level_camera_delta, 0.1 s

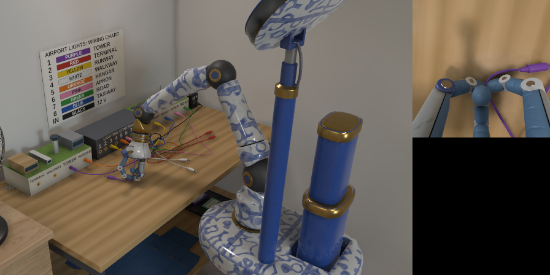R -225 958 1476, -13 95 -29, -57 16 80, 10, tips 0 2 131, 9 13 132, 18 -10 95. Base. Camera 960, 2 46 89, 100 -4 0

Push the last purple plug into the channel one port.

R500500500500500500499t500505496i499494498m500500500 B500500500
